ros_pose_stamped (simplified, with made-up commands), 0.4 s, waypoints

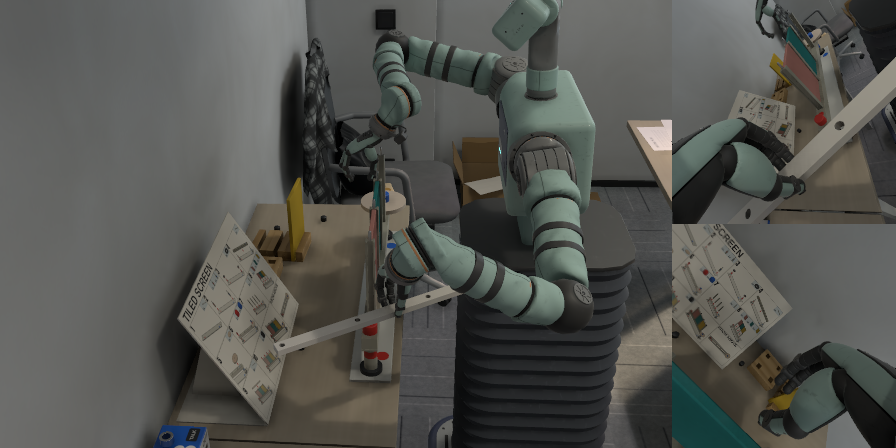R 397 -15 333, -1 -2 -100, 100 1 -1, 30, tips 13 18 104, 18 61 105, 3 61 105. L 301 499 332, 0 0 -100, -54 84 0, 17, tips 12 -27 106, 18 -56 105, 4 -57 107. Base. Camera 258 1638 1146, 10 -86 -49, -99 -10 -4
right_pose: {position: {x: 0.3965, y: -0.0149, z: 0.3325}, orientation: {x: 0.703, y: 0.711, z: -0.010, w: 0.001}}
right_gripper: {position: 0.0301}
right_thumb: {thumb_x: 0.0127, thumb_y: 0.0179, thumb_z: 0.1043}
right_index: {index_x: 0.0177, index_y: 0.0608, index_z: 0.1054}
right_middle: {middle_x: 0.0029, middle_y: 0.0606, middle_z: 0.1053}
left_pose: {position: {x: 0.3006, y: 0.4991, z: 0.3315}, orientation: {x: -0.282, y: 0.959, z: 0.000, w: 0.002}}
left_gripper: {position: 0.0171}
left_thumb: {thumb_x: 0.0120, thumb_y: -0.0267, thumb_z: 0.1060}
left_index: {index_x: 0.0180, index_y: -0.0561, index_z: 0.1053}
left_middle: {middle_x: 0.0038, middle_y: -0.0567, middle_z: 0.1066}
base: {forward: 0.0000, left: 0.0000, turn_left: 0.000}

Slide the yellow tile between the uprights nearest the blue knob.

right_pose: {position: {x: 0.4930, y: -0.1145, z: 0.2784}, orientation: {x: 0.718, y: 0.696, z: -0.004, w: 0.000}}
right_thumb: {thumb_x: 0.0127, thumb_y: 0.0181, thumb_z: 0.1043}
right_index: {index_x: 0.0176, index_y: 0.0608, index_z: 0.1054}
right_middle: {middle_x: 0.0030, middle_y: 0.0606, middle_z: 0.1052}
left_pose: {position: {x: 0.3011, y: 0.4985, z: 0.3325}, orientation: {x: -0.282, y: 0.959, z: 0.001, w: 0.002}}
left_gripper: {position: 0.0033}
left_thumb: {thumb_x: 0.0120, thumb_y: -0.0417, thumb_z: 0.1017}
left_index: {index_x: 0.0176, index_y: -0.0487, index_z: 0.1034}
left_middle: {middle_x: 0.0040, middle_y: -0.0483, middle_z: 0.1037}
base: {forward: 0.0001, left: -0.0002, turn_left: 0.000}
